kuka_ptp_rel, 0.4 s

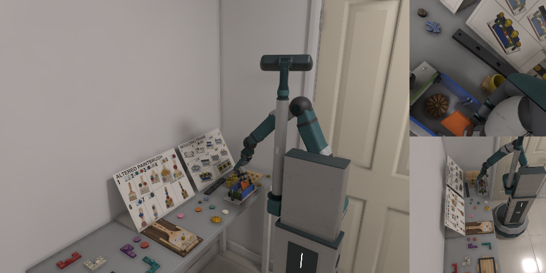R joints -86 18 120 27 0, 72 436 86, -2 -37 -93, 5 93 -37, 0, tips 15 39 124, 16 53 125, 7 44 65. Torso joints 614. Base. Camera -1192 -305 870, 74 59 -33, 62 -79 -3

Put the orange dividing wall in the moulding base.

PTP_REL {A1 -0.02, A2 -2.18, A3 -2.05, A4 4.25, A5 0.01}
SET_middle({middle_x 0.0, middle_y 1.1, middle_z -1.5})
